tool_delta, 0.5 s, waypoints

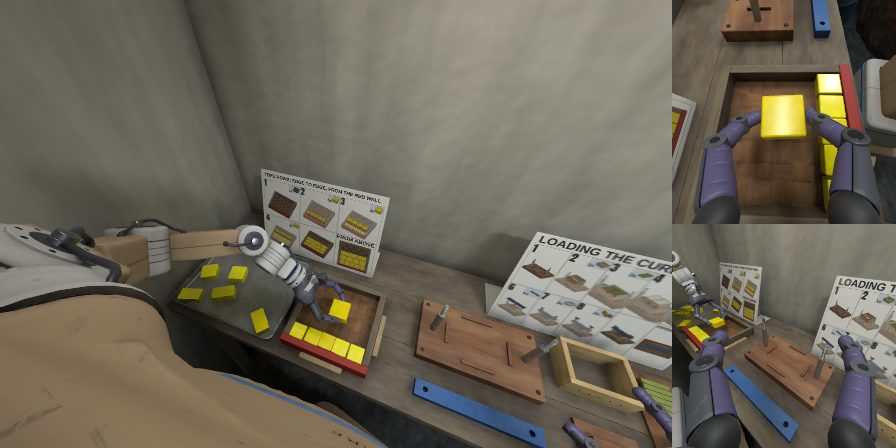R 419 470 59, -30 14 94, 95 1 30, 126, tips 0 -74 146, 0 74 147. L 6 644 313, 69 69 -23, -31 0 -95, 45, tips 0 30 146, 0 -32 146. Base. Head 33 45. Camera 730, 0 71 71, 100 0 0

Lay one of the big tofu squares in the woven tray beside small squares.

R500500500500500500500 L513504575496500503486t500490498i500513497 B500500500 E499500
